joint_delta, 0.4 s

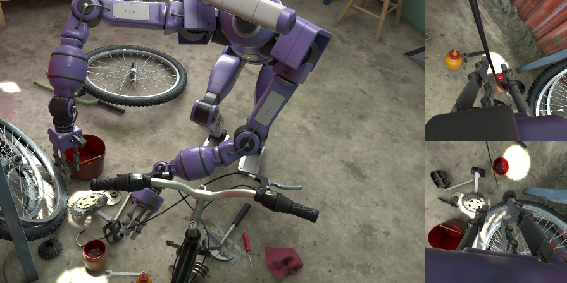R joints 100 100 -91 91 -76 38 -51, 646 -473 364, 20 10 -97, 86 -50 12, 38. L joints 80 3 -62 49 -43 -48 146, 717 -218 208, 86 -20 -47, 21 -71 67, 24. Torso joints 6. Camera 1585 236 1664, -69 -15 -71, -31 95 10

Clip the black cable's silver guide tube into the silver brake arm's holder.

L500500500500500500500476
